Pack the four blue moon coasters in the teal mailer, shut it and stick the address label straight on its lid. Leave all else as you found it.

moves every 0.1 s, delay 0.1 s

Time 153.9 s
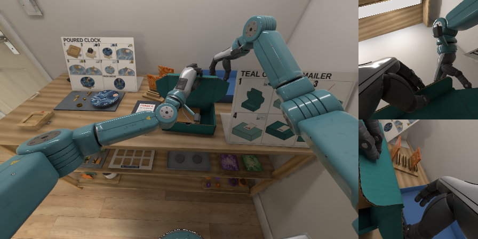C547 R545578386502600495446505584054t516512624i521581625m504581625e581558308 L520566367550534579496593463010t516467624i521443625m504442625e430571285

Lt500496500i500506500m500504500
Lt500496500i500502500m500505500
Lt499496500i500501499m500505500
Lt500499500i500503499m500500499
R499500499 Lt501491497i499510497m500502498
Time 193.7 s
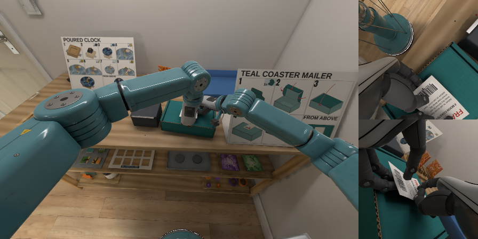C547 R526608357490597520446477581000t532578594i531612621m505541564e604579288 L511600347513570570511429569012t515467624i521440624m504440625e454548292

Ri497494502 L498497487
Ri496492503 L498497487500500500500i500497501
L499496487501500500500i501503500
L498496489502500500500i501504500
Ri497492503 L498498494i500504500
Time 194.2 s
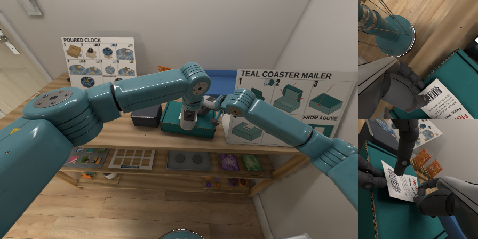C547 R526608358490597520446478581000t532578594i530612621m505541564e604579288 L510598341513570571511428569014t515467624i521437625m504439626e448547293

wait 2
Ri497491503
hold
Ri497490503
hold
Ri496489503
L500501502
hold
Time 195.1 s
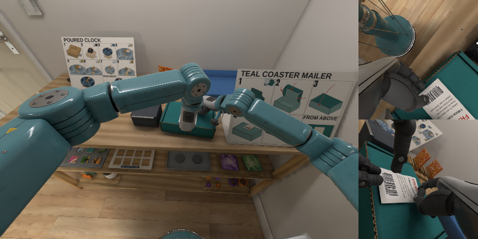C547 R526608358490597520446478581000t532578594i529611620m505541564e604579288 L510598340513569571511428569013t515467624i521439625m504439626e447547293

R504508500i497489504
hold
Ri497488504
R503503500 L496496494t500502500i500498500m500498500
R501494500497499497500 L487488483
R495490500i497488504 L476481478t500505500i500495500m500495500
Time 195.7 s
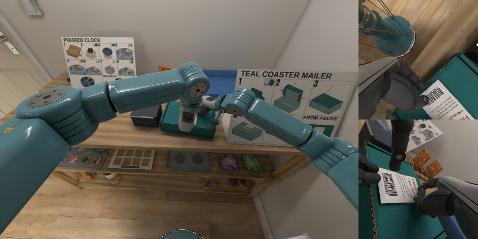C547 R526608357491598520446479581000t532578594i528609621m505541564e604579288 L509596338513569571511428569015t515468624i521438625m504438625e446547293

R486493500 L468477479
R482501500i500499501 L462477486t500505500i500495500m500495500
R487511501i502508498e491503504 L456478495t500505500i500495500m500495500e458487493
R494514501i503509497 L453479501t500505500
R499513500i503507497 L452480503t500507500i500494500m500494500
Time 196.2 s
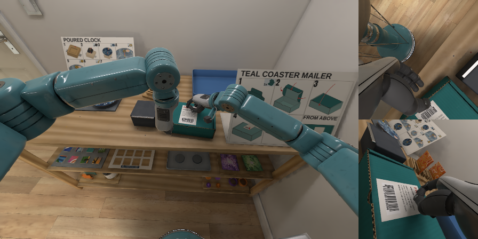C547 R520607358492598519444480581000t532578594i526605623m505541564e599579292 L490585330513569571511428568028t515474624i521431625m504431625e427542291

R502506499i503503498 L455482504t500505500i500496500m500496500
R505496499 L461484504t500506500i500494500m500494500
R514491498 L473488503
R528492495i501499501 L487494501500500500500
R531501494i499499501
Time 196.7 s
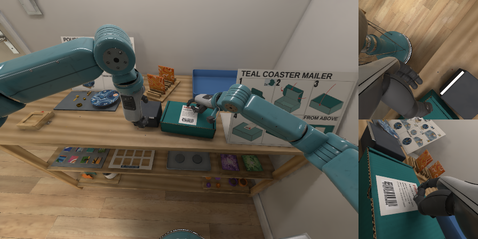C547 R524606357492598518444481581000t532578594i530611620m505541564e601578291 L471577331513569571511428569043t515482624i521424625m504424626e410538284

R522511496
R509514498
R503509500
R502503499i499497501
R501494497
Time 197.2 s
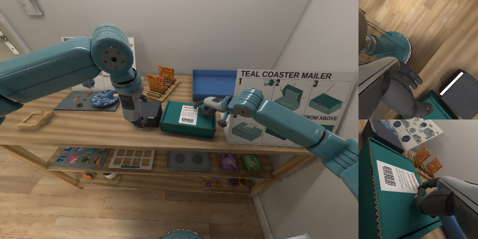C547 R532608355491598519444480581000t532578594i530614620m505541564e609577286 L471577331513569571511428568044t515483624i521423625m504423626e409538284

R499491489i499495502
R496493477499500500500i499496502
R495502475i500499501
R496511483i500501500
R498514492
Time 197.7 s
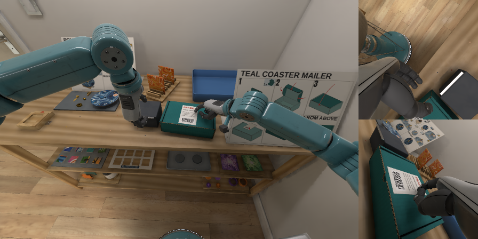C547 R531607346492598518444481581000t532578594i529610622m505541564e611577283 L471577331513569571511428568044t515483624i521423625m504423626e409538284

R499510497
R498504499
R496495500
R486491502i502497501
R471492506i502497501
